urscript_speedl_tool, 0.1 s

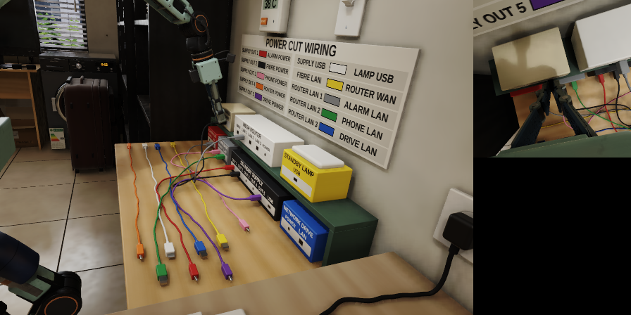R -35 249 1006, 31 94 12, 35 0 -94, 11. Camera 1129, 3 36 93, 100 -8 0

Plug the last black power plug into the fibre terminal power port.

speedl(in_tool([-0.001, 0.000, 0.000, 0.00, 0.00, 0.00]), a=5)
rq_move(255)
